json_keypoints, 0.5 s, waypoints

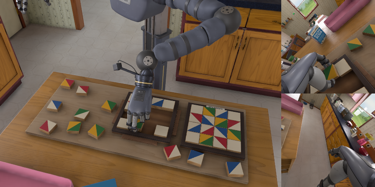R 484 -158 263, 0 0 -100, 100 0 0, 96, tips 15 -12 123, 21 106 124, 4 106 125, -13 107 122, -28 104 102. L 482 508 57, -1 4 -100, -84 -54 -1, 40, tips 15 -19 124, 24 -74 125, 6 -74 125, -10 -43 56, -22 -42 51. Base. Camera 873 974 754, -49 -55 -68, -75 67 0
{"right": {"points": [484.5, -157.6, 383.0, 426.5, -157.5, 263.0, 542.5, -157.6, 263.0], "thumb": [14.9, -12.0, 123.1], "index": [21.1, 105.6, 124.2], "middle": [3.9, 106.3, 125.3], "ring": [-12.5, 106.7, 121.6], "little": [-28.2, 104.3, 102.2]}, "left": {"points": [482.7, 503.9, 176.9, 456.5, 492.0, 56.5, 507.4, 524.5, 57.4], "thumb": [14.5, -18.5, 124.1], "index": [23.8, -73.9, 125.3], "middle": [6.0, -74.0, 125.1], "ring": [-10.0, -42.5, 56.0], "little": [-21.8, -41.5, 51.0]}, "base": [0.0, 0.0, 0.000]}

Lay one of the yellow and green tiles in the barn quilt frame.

{"right": {"points": [483.9, -158.1, 383.2, 425.8, -158.1, 263.2, 541.8, -158.3, 263.1]}, "left": {"points": [485.2, 503.5, 167.3, 457.0, 490.6, 47.0, 511.5, 525.1, 47.8], "thumb": [14.7, -15.7, 124.4], "index": [23.6, -76.0, 125.7], "middle": [6.1, -76.1, 125.3], "ring": [-10.5, -42.0, 56.5], "little": [-21.3, -41.4, 51.4]}}
